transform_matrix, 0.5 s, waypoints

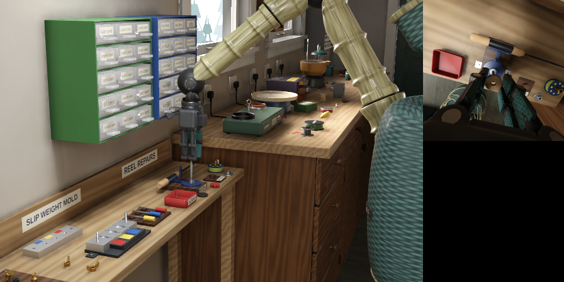R 691 -392 124, 0 -1 -100, -31 -95 1, 31. Camera 536 1450 606, 5 -97 -23, -100 -5 1
matrix: 0.952 -0.305 0.001 0.691 -0.305 -0.952 -0.010 -0.392 0.004 0.010 -1.000 0.124; gripper: 0.031

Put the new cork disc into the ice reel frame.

matrix: 0.952 -0.306 0.002 0.692 -0.306 -0.952 -0.010 -0.392 0.005 0.009 -1.000 0.109; gripper: 0.000
